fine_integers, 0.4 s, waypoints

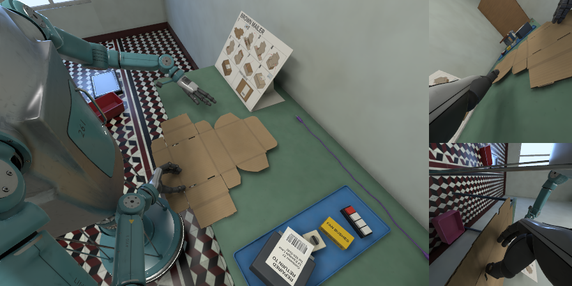R 297 -77 815, 79 0 -62, 2 100 4, 50, tips 15 15 125, 21 79 125, 4 79 125. L 493 272 812, 20 -24 -95, -53 79 -31, 28, tips 56 -104 75, 26 -140 101, 4 -153 102. Base. Camera 293 -442 1467, 22 56 -79, 92 -39 -2
29727,-7667,81474,454,22378,268,4972,1520,1456,12458,2076,7934,12524,420,7923,12504,49335,27162,81236,-8745,28567,-4372,2804,5559,-10382,7476,2620,-14035,10090,432,-15336,10153,0,0,0

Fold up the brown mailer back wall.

29741,-7694,80272,454,22378,268,4975,1534,1438,12458,2107,7929,12503,423,7929,12500,49324,25004,76828,-8697,28591,-4387,2833,5666,-10376,7481,2680,-14284,9778,435,-15340,10146,-9,-22,0
